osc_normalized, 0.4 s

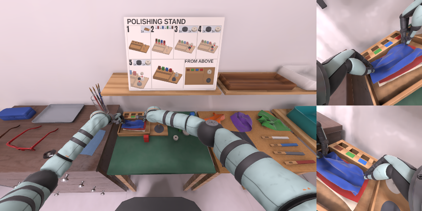R 601 101 52, -5 37 -93, 100 1 -6, 0, tips 11 36 105, 15 44 106, 5 38 53. L 580 236 53, 2 -31 -95, -100 -1 -1, 0, tips 13 -39 104, 14 -50 105, 6 -37 54. Base. Head 0 37. Camera 142 1 641, 72 0 -70, 0 -100 0

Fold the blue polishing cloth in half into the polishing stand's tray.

[0.000, 0.000, 0.000, 0.000, 0.000, 0.000, 1.00, 0.000, 0.000, 0.000, 0.000, 0.000, 0.000, 0.000, 0.000, 0.000, 0.019, 0.000, 0.052, 0.004, -0.261, 0.000, 1.00, 0.000, 0.000, 0.000, 0.000, 0.000, 0.000, 0.000, 0.000, 0.000, 0.000, 0.000, 0.000, 0.000, 0.000]
